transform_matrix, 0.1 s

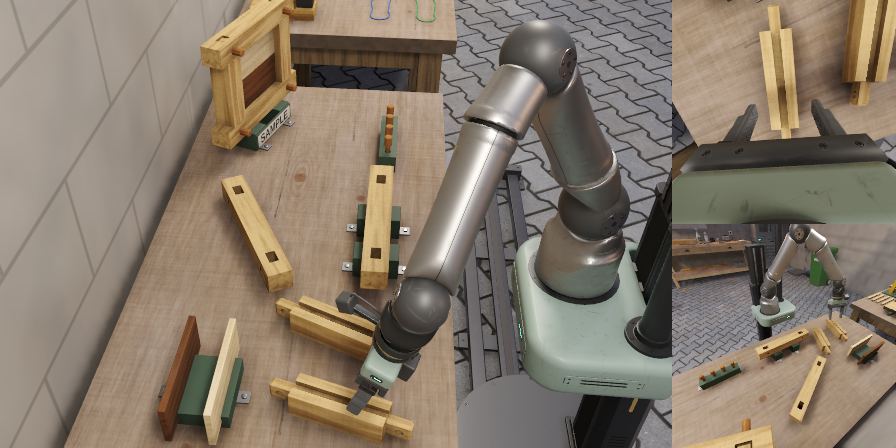R 411 324 100, 31 -10 -95, -29 -96 0, 74. Base. Camera 394 1011 1006, 7 -76 -65, -100 -9 0
matrix: 0.906 -0.289 0.310 0.411 -0.272 -0.957 -0.097 0.324 0.325 0.004 -0.946 0.100; gripper: 0.074
base: 0.000 0.000 0.000

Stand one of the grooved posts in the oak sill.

matrix: 0.908 -0.272 0.320 0.413 -0.256 -0.962 -0.091 0.326 0.332 0.001 -0.943 0.087
